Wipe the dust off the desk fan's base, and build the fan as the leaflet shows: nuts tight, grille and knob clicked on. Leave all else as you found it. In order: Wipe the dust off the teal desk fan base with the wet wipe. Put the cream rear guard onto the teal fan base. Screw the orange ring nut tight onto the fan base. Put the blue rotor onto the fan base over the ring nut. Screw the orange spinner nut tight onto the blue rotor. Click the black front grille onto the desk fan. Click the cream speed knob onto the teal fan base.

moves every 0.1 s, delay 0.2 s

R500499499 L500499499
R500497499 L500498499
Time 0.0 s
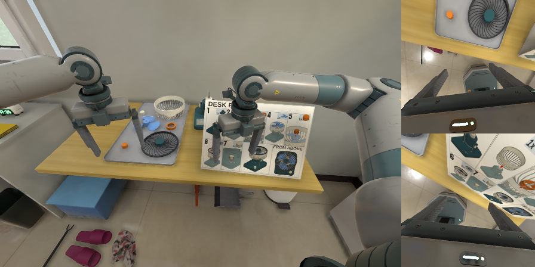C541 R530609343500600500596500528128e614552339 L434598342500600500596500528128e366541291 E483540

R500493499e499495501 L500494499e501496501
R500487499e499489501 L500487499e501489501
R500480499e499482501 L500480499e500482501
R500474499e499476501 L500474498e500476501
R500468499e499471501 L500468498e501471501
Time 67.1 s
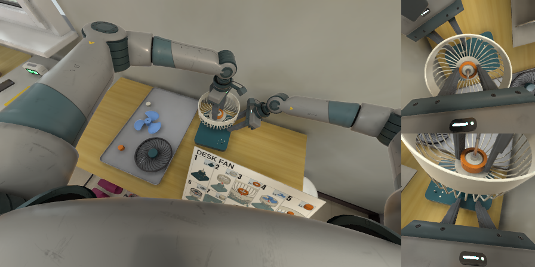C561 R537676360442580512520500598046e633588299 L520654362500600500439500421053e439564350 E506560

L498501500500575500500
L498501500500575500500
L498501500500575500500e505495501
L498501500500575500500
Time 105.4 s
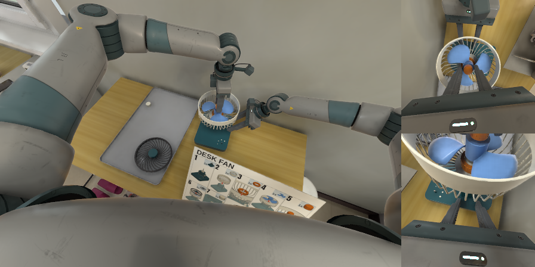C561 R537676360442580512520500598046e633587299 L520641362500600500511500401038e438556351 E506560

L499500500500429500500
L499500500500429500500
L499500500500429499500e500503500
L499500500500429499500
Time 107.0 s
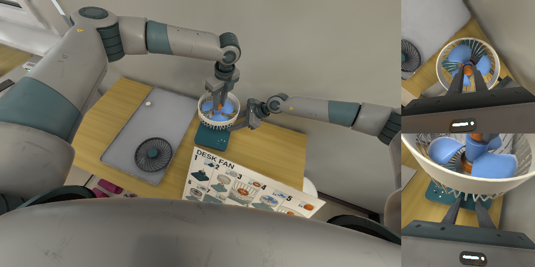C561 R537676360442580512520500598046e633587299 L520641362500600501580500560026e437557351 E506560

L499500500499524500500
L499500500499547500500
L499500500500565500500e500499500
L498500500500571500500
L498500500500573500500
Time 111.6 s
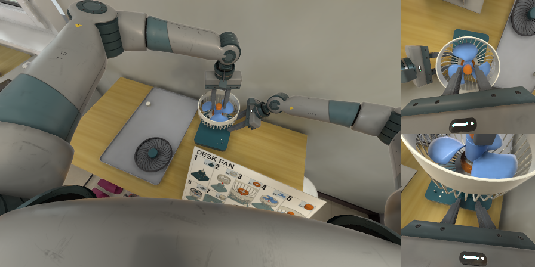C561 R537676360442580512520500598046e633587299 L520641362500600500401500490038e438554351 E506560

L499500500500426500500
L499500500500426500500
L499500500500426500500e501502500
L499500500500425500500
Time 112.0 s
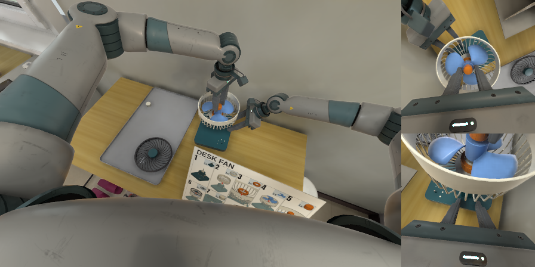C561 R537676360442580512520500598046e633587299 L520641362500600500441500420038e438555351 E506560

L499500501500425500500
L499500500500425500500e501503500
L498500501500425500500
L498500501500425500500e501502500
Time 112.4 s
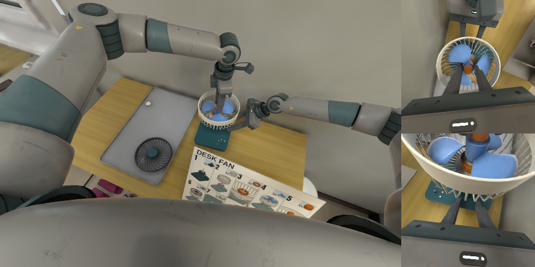C561 R537676360442580512520500598046e633587299 L520641362500600500519500402038e438556351 E506560

L498500501500425500500
L499500500500426499500e500502500
L499500500500426499500
L499500500500426499500
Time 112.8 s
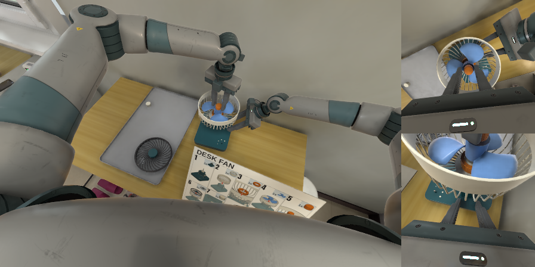C561 R537676360442580512520500598046e633587299 L520641362500600500586500448038e438556351 E506560

L499500500500425500500e502502500
L499500500500437500500
L499500500500460500500
hold
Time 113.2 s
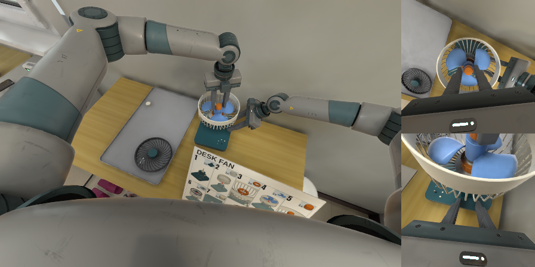C561 R537676360442580512520500598046e633587299 L520641362500600500596500528038e437557351 E506560

L499500500500493500500
L499500500500498500462
hold
hold
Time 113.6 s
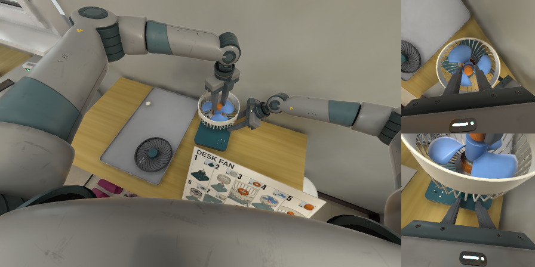C561 R537676360442580512520500598046e633587299 L520641362500600500581500559038e437557351 E506560

hold
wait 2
L499500500500523500500
L499500500500546500500
L499500500499564500500e501498500
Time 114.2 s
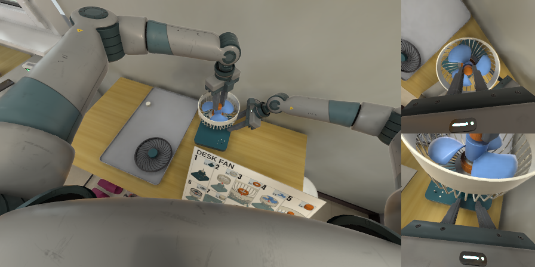C561 R537676360442580512520500598046e633587299 L520641362500600501580500559027e437557351 E506560

L498500500499571500500
L498500500500574500500
L498500500500574500500e500498500
L498500500500575500500
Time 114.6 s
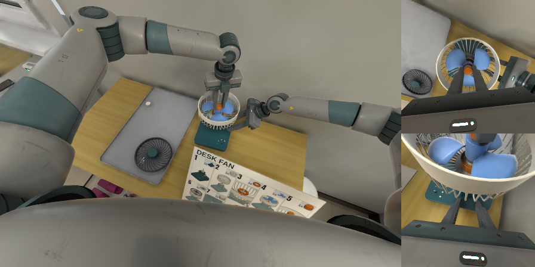C561 R537676360442580512520500598046e633587299 L520641362500600500600500505027e437557351 E506560

L498500500500575500500
L497500500500575500500e501498500
L497500500500574501500
L497500500500574501500
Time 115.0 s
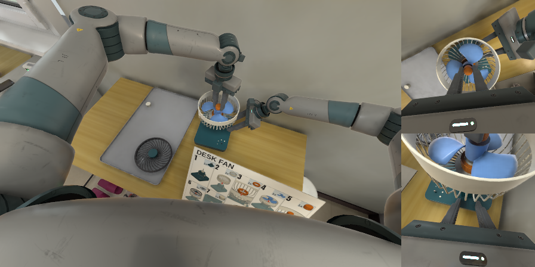C561 R537677360442580512520500598046e633587299 L520641362500600500571500430027e437557351 E506560

L497500500500574501500e501498500
L497500501500575500500
L497500501500575500500e502496501
L497500501500575501500
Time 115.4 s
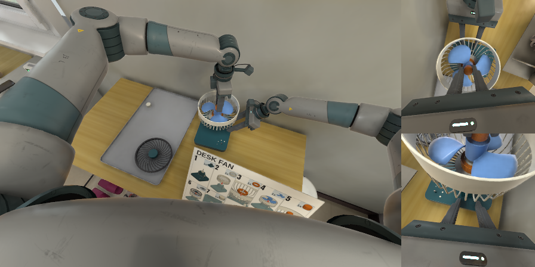C561 R537678360442580512520500598046e633588299 L520642362501600500497500400027e437557351 E506560

L497500501500575500500
L497500502501574500500e501497500
L497500502501574500500
L497500502501575500500
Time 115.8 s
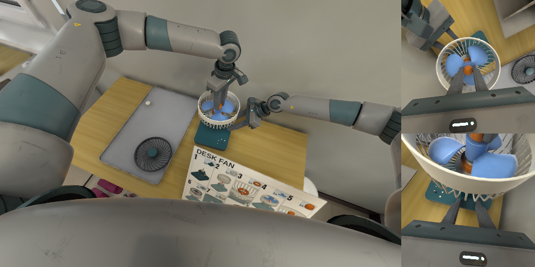C561 R537675360442580512520500598046e633586299 L520640362500600499424500435027e438554351 E506560

L497500502501575500500
L498500502501575500500e501499500
L498500502501574500500
L498500502500574500500e501497500
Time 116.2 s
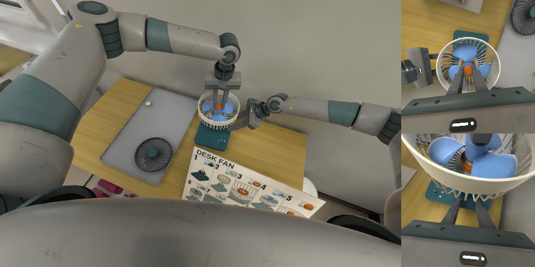C561 R537676360442580512520500598046e633587300 L520641362500600499401500513027e438555351 E506560

L498500502500571500500
L499500502500552500500
hold
hold
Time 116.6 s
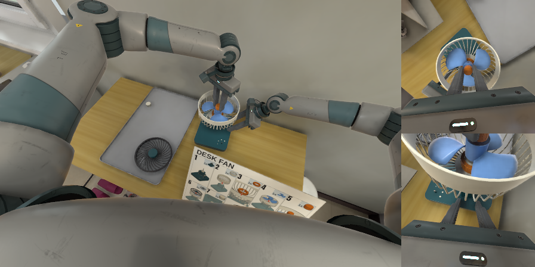C561 R537676360442580512520500598046e633587300 L520641362499600500441500581027e438554351 E506560

L499500501500504499500
hold
hold
hold
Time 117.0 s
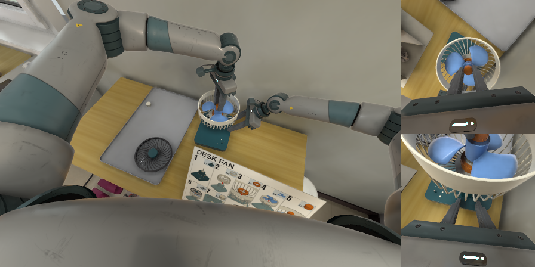C561 R537676360442580512520500598046e633587300 L520641362499600500464500593027e438554351 E506560

L499500501500500500511
hold
L499500501
hold
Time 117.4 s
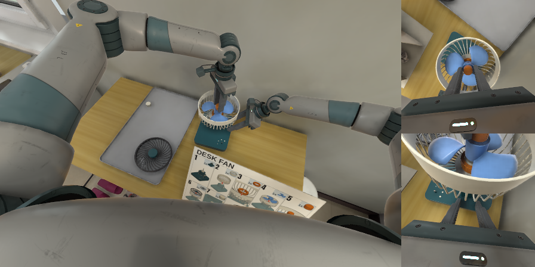C561 R537676360442580512520500598046e633587299 L520641362499600500465500594038e438554351 E506560

L499500500500487499500
L499500500500465499500e499498500
L499500500500445500500
L499500500500433500500
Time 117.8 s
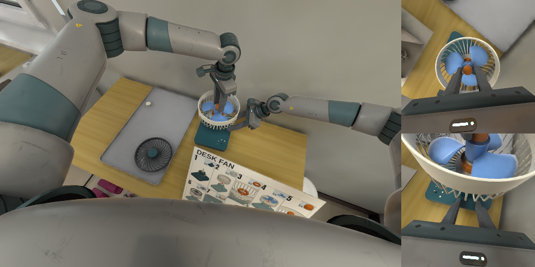C561 R537676360442580512520500598046e633587299 L520641362500600500458500591038e438554351 E506560

L499500500500428500500
L499500500500426500500e501502500
L499500500500425500500
L499500501500425500500
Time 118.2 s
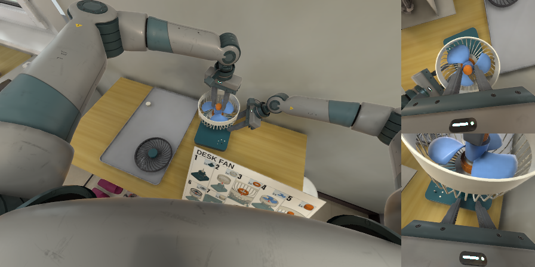C561 R537676360442580512520500598046e633587299 L520641362500600500409500541038e438554351 E506560

L499500500500425500500e501502500
L499500500500425500500
L499500500500425500500
L499500500500425500500e501500500
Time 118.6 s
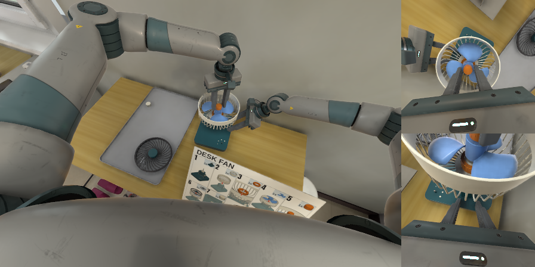C561 R537676360442580512520500598046e633587299 L520641362500600500408500460038e438555351 E506560

L499500501500425500500
L499500501500426500500
L499500500500426500500
L499500500500425500500e501502500
